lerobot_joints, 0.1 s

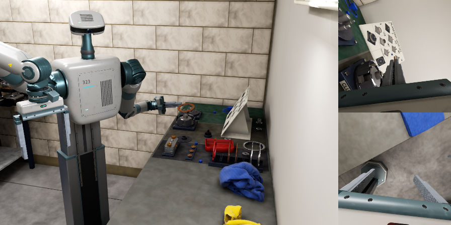R joints -19 131 21 119 124 -69 37, 465 -380 415, 0 0 -100, 0 -100 0, 128. L joints -40 12 107 54 134 -81 -22, -165 800 152, 79 60 12, 2 -22 97, 3. Torso joints 856. Base. Camera 1428 -695 880, -71 62 -34, 66 75 1
{"right_j1.pos": -19.0, "right_j2.pos": 131.0, "right_j3.pos": 20.5, "right_j4.pos": 119.2, "right_j5.pos": 123.5, "right_j6.pos": -69.5, "right_j7.pos": 37.4, "right_grip.pos": 100, "left_j1.pos": -40.2, "left_j2.pos": 12.3, "left_j3.pos": 107.0, "left_j4.pos": 53.6, "left_j5.pos": 134.1, "left_j6.pos": -81.3, "left_j7.pos": -21.6, "left_grip.pos": 2, "t1.pos": 855.8, "forward.pos": 0.0, "left.pos": 0.0, "turn_left.pos": 0.0}

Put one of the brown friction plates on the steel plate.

{"right_j1.pos": -19.1, "right_j2.pos": 131.0, "right_j3.pos": 20.5, "right_j4.pos": 119.2, "right_j5.pos": 123.5, "right_j6.pos": -69.4, "right_j7.pos": 37.3, "right_grip.pos": 100, "left_j1.pos": -37.5, "left_j2.pos": 7.4, "left_j3.pos": 106.1, "left_j4.pos": 58.7, "left_j5.pos": 132.1, "left_j6.pos": -71.6, "left_j7.pos": -15.0, "left_grip.pos": 0, "t1.pos": 855.8, "forward.pos": 0.0, "left.pos": 0.0, "turn_left.pos": 0.0}
